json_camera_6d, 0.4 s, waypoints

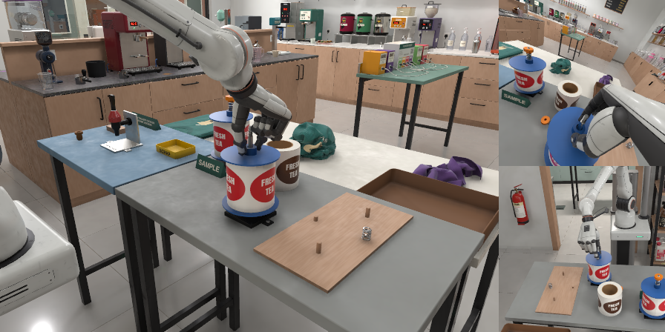R 4 -50 929, -15 80 58, 76 -28 59, 13, tips 23 43 176, 22 91 178, 10 64 89, -14 61 80, -32 60 72. Camera 507, 0 -92 -38
{"arm": {"position": [0.004, -0.050, 0.929], "rotation": [-0.635, -0.527, 0.565, 0.757, -0.280, 0.590], "gripper": 0.013, "thumb": [0.023, 0.043, 0.176], "index": [0.022, 0.091, 0.178], "middle": [0.010, 0.064, 0.089], "ring": [-0.014, 0.061, 0.080], "little": [-0.032, 0.060, 0.072]}}

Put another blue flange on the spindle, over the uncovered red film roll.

{"arm": {"position": [0.007, -0.065, 0.917], "rotation": [-0.659, -0.518, 0.545, 0.735, -0.289, 0.614], "gripper": 0.020, "thumb": [0.022, 0.038, 0.176], "index": [0.022, 0.095, 0.178], "middle": [0.009, 0.064, 0.089], "ring": [-0.015, 0.061, 0.080], "little": [-0.031, 0.060, 0.072]}}
